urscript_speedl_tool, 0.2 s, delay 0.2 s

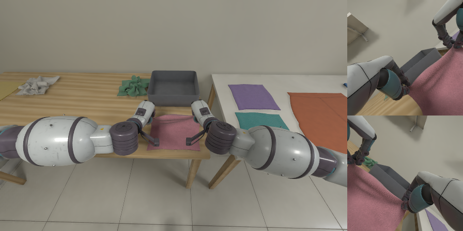R 109 491 433, 1 85 52, -17 -51 84, 0, tips 20 48 154, 25 67 155, 6 66 155. L -114 491 430, 0 85 52, -17 51 -84, 0, tips 21 -46 153, 31 -64 155, 5 -61 153. Base. Head 0 49. Camera 1395, 0 75 66, 100 0 0

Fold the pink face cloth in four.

speedl(in_tool([0.015, -0.083, 0.004, -0.27, -0.05, 0.00]), a=5) # right
rq_move(255) # right
set_thumb([0.000, 0.000, 0.000]) # right
set_index([0.000, 0.000, 0.000]) # right
set_middle([0.000, 0.000, 0.000]) # right
speedl(in_tool([0.014, 0.080, 0.005, 0.25, -0.04, -0.01]), a=5) # left
rq_move(255) # left
set_thumb([0.000, 0.000, 0.000]) # left
set_index([0.000, 0.000, 0.000]) # left
set_middle([0.000, 0.000, 0.000]) # left
set_base([0.000, 0.000, 0.00])
set_head([0.00, 0.00])
